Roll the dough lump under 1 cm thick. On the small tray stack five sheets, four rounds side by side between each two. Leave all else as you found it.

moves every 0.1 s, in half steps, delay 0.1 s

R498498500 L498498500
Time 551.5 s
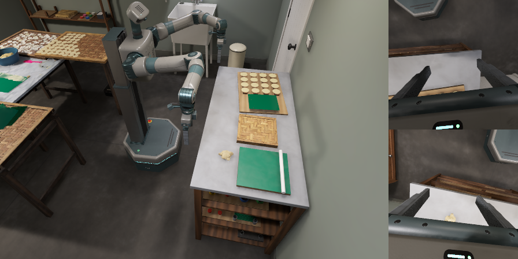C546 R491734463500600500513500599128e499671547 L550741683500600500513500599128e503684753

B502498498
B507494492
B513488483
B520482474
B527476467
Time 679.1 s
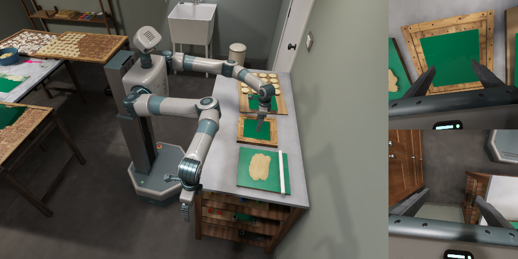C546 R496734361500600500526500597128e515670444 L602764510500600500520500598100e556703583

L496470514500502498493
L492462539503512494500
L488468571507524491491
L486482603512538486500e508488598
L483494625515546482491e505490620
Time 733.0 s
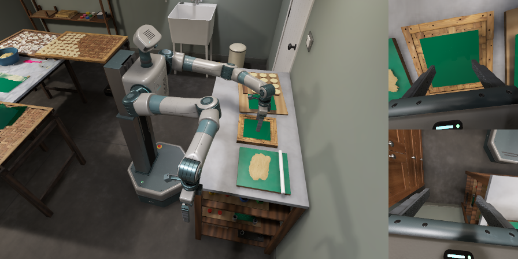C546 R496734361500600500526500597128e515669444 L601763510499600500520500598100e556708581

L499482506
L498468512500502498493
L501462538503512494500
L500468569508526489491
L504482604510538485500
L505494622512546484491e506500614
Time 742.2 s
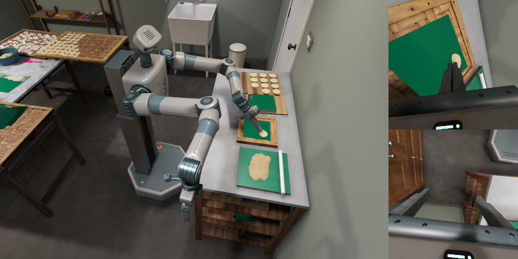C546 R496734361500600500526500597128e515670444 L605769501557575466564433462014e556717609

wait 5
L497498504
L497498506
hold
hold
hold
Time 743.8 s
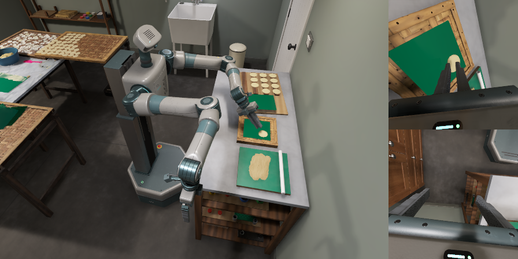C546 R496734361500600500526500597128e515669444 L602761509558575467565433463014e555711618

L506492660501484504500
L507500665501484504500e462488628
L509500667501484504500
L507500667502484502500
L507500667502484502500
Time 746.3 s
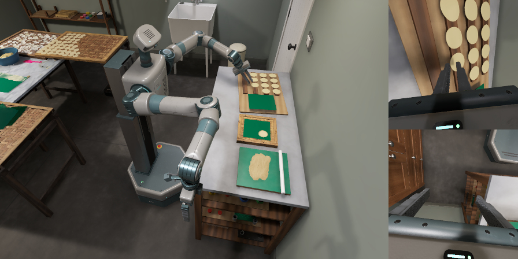C546 R496734361500600500526500597128e515669444 L611766633559580494580440493017e506702692

hold
L497498495
hold
hold
L498496498
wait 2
L500512498
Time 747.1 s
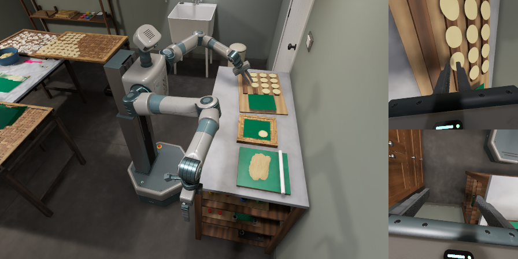C546 R496734361500600500526500597128e515669444 L611766633559580494580440493017e507702692

L502528498
L504534499
L504528499
L506516499
L508506499
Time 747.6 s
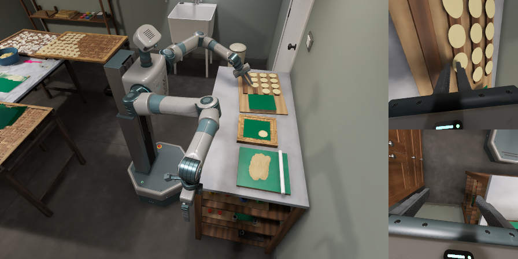C546 R496734361500600500526500597128e515669444 L612772633559580494580440492017e508704691

L512500498
L516498498500500498496
L512496498
L506492499500500500497
L500488498
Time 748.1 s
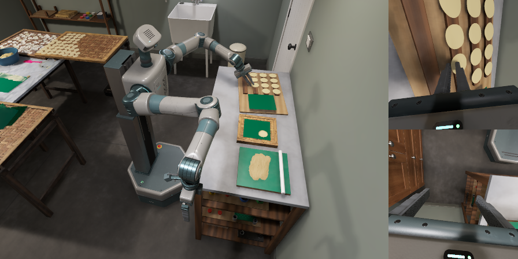C546 R497734361500600500526500597128e515669444 L615772633560580494580440492010e509705690

L498486500500500500497
hold
L498494500500500500497
hold
hold
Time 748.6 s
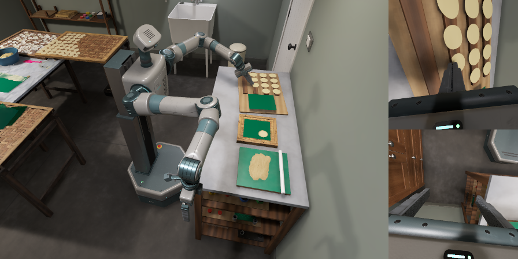C546 R496734361500600500526500597128e515669444 L615771633559580494580440493002e509704690

hold
L496480497e504488499
L496460497500500498506
L497424492
L499400480
L502406442500506500500
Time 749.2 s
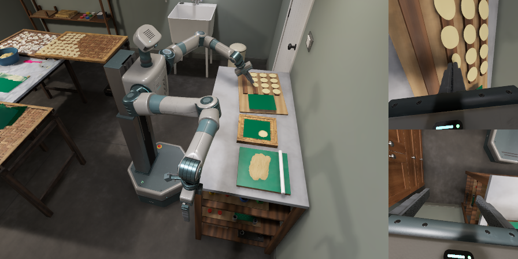C546 R496734361500600500526500597128e515669444 L615763632560580494579440493002e509701690

L504432400500512498500
L506466370500514498500
L508484356501516496500
L509494352499516496500e578510432
L507498351499516496500e579506426
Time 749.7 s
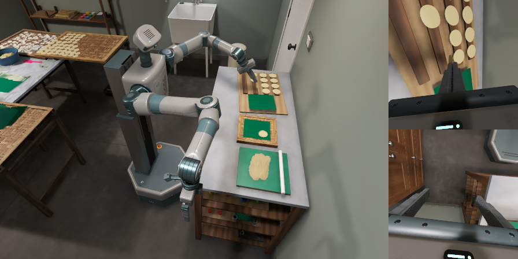C546 R497734361500600500526500597128e515669444 L617753610560579489578439486002e522701680

L507498351499516496500
L505498351499516496500
L507496351498516498500
L507498351498516498500
L507498351498516498500
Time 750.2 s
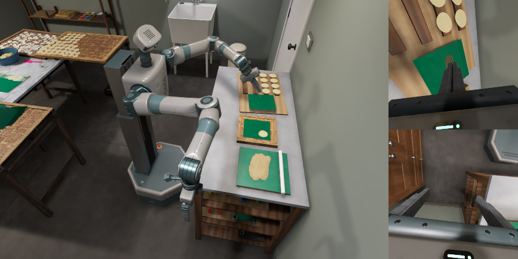C546 R496734361500600500526500597128e515669444 L618753582560578483575437479002e534702667

L505498351499516496500
L505498351499516496500e559508395
L505498351499516496500e556502391
L507496351499516496500
L507496351499516496500
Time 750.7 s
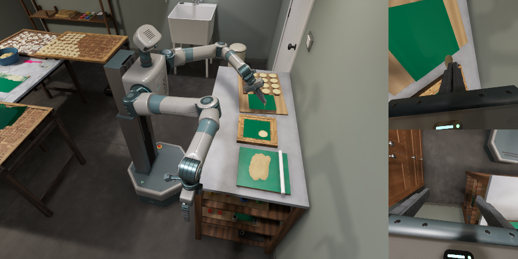C546 R496734361500600500526500597128e515669444 L620753548559577475570436470002e549704642

L507496351499516496500
L504500357499514496500
L498514372499514496500
L488530397499512496500
L469542447498508498500
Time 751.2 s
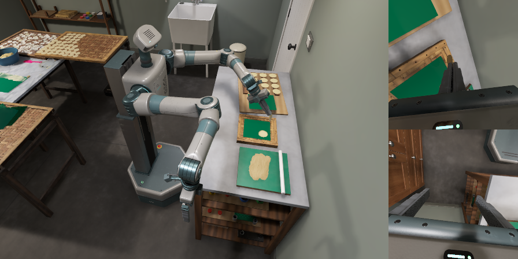C546 R496734361500600500526500597128e515669444 L621754519558575468566434463002e556707620

L450546493
L442548522e490530531
L445548533e489526535
L456544528
L465538519
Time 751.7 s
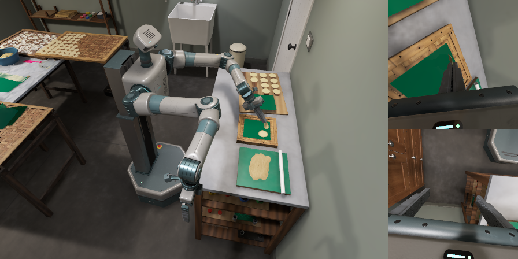C546 R496734361500600500526500597128e515669444 L613763517558574466564433462002e554712623

L478526513
L489512507500500500512
hold
hold
hold
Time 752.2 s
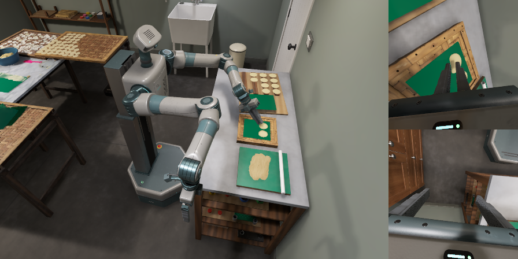C546 R496734361500600500526500597128e515669444 L609769519558574466564433462014e553715626

hold
L498498502
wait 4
L497500504
hold
hold
L499498504
hold
hold
hold
L493484505
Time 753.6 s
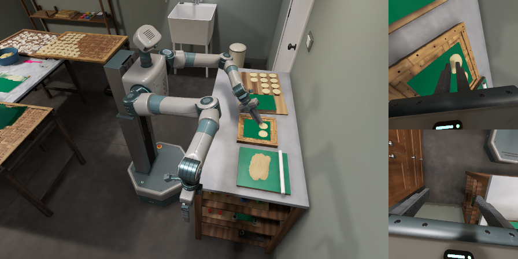C546 R496734361500600500526500597128e515669444 L609769520558574466564433462014e553715626

L486468512
L481448538500498500500
L478440570500494502500
L487452609500490502500
L494474641502488502500
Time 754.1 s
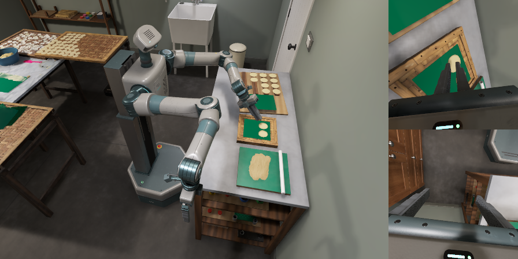C546 R496734361500600500526500597128e515669444 L606762525558575467565433463014e552712631

L502494660501486504500
L505500666501484504500e440486623
L505500666501484504500e435482618
L505500666502484502500e430484611
L505500666502484502500e424482609
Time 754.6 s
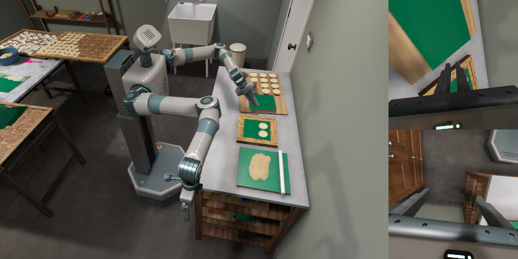C546 R496734361500600500526500597128e515669444 L607760559559576474570435470014e539707660

L505502666501484504500
L505500666501484504500
L505500668501482504500
L505500666502482502500
L505500666502484502500
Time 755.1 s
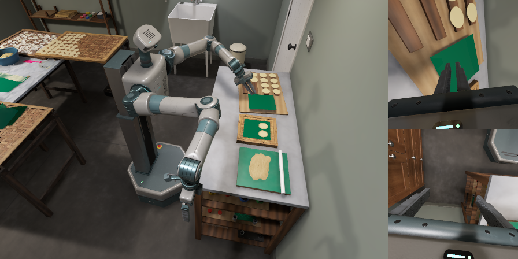C546 R496734361500600500526500597128e515669444 L609760594560578481575437478014e521704681

L505498666502484502500
L505498666502484502500
L503500666502484502500
L503502664502484502503
L506506656502484502500
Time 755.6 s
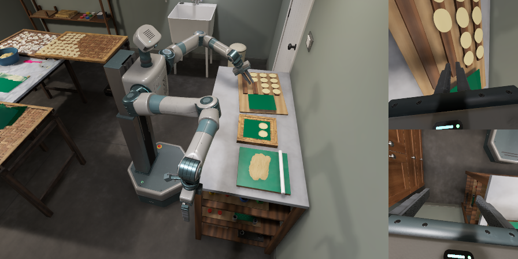C546 R496734361500600500526500597128e515669444 L610761629560579489578439486015e504701693

L509514639502484502500
L511524596
L511532554
L507524521
hold
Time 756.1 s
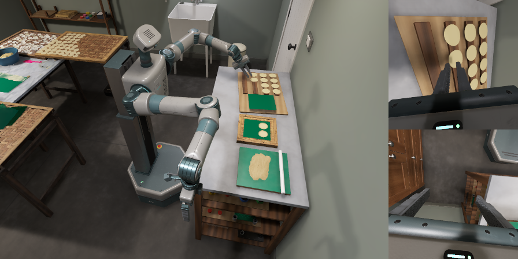C546 R496734362500600500526500597128e515670444 L613765651560580494580440492017e498700696

hold
hold
hold
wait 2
L499496496
hold
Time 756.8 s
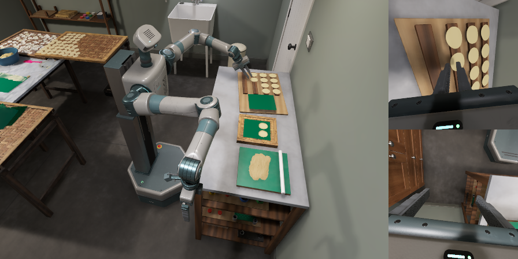C546 R496734361500600500526500597128e515670444 L613766652560580494579440492017e498701696

hold
L498496498
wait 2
L500512498e511498495
L502526498
L502532498
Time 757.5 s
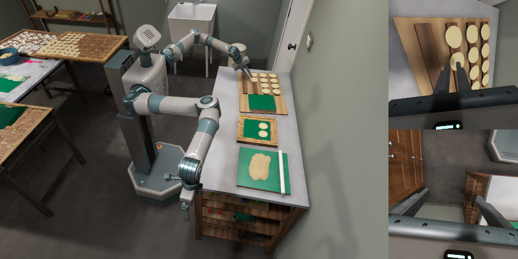C546 R496734361500600500526500597128e515669444 L613767651560580494579440492017e499701696

L502528498
L504516499
L508506497500500500500
L514500498
L517498496500500500496
